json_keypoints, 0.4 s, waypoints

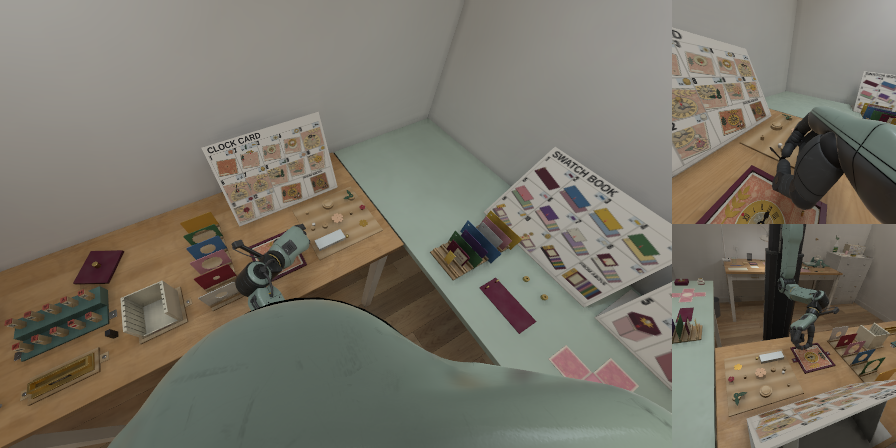R 579 -11 68, 56 -3 -83, 33 -91 25, 0, tips 23 44 129, 25 69 131, 8 53 79, -13 51 70. Base. Camera 97 -21 832, 53 -17 -83, -30 -96 0
{"arm": {"points": [511.8, -8.2, 167.6, 575.3, -2.3, 65.5, 581.9, -20.5, 70.5], "thumb": [22.5, 43.6, 128.8], "index": [24.6, 69.0, 130.9], "middle": [8.3, 53.4, 79.1], "ring": [-13.4, 50.8, 70.3]}, "base": [0.0, 0.0, 0.000]}

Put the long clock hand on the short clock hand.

{"arm": {"points": [548.5, 37.9, 153.5, 560.8, 47.0, 34.0, 569.3, 29.0, 35.2], "thumb": [23.3, 46.7, 127.4], "index": [25.3, 64.9, 128.8], "middle": [8.3, 53.6, 80.0], "ring": [-13.3, 51.0, 69.7]}, "base": [0.6, 0.0, 0.000]}
